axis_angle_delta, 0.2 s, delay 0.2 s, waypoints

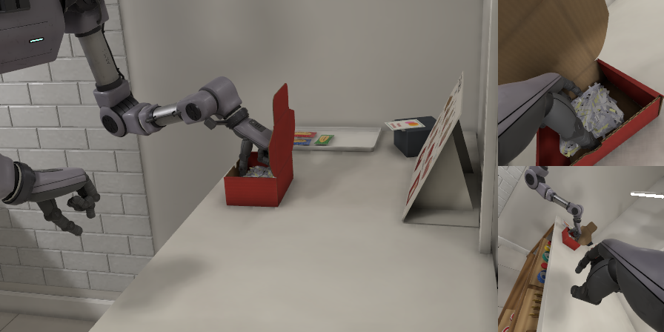R 477 -199 161, 13 37 -92, -2 93 37, 13, tips 15 27 124, 22 66 125, 5 44 74, -11 40 66, -27 38 59. L 449 360 41, 0 0 -100, -97 -24 0, 58, tips 15 4 125, 25 -94 126, 5 -44 63, -12 -42 56, -28 -39 52. Base. Camera 1304 -819 588, -57 75 -34, 81 58 -8

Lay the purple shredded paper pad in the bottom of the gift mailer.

right position: -0.1 -0.1 0.0; rotation: 0.41 0.79 0.46 0.6; thumb: 0.0 -0.1 0.0; index: 0.0 0.0 0.0; middle: 0.0 0.0 0.0; ring: 0.0 0.0 0.0; little: 0.0 0.0 0.0
left position: 0.0 0.0 -2.2; rotation: 0.05 -0.27 0.96 0.8; gripper: 4.3; thumb: 0.1 -0.6 0.1; index: -0.1 0.6 0.1; middle: 0.0 0.0 0.0; ring: 0.0 0.0 0.1; little: 0.0 0.1 0.0
base: 0.0 0.1 0.0
